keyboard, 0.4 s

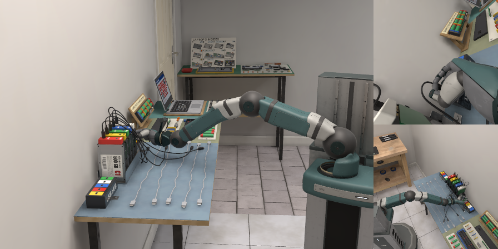R -272 583 1801, -98 -2 -21, -21 16 97, 0, tips 17 38 106, 19 53 109, 6 44 69. Base. Camera 681, -1 29 96, 100 2 0

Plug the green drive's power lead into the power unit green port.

> f10 k2 j1
